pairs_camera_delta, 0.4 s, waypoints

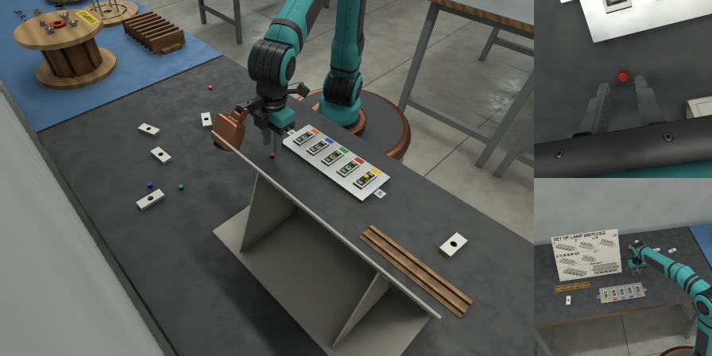R 13 -88 876, 2 68 74, 66 55 -52, 28. Base. Camera 636, -1 -67 -74

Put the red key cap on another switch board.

position x=+1 y=+22 z=+23 rotation rx=+0.1 ry=-1.0 rz=-1.1 | base forward=+0 left=+0 turn_left=+0.0
